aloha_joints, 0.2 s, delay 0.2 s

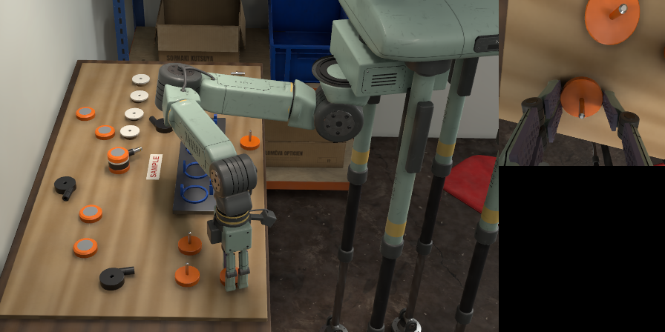R joints 14 99 -81 118 -78 94 -82, 522 304 836, 0 0 -100, 11 -99 0, 48. Torso joints 575. Base. Camera 718 1360 1932, -17 -77 -61, -98 19 2
[0.243, 1.722, -1.420, 2.052, -1.367, 1.633, -1.428, 0.40, 0.575, 0.000, 0.000, 0.000]

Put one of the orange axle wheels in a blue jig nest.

[0.243, 1.734, -1.401, 2.046, -1.348, 1.645, -1.431, 0.36, 0.575, 0.000, 0.000, 0.000]
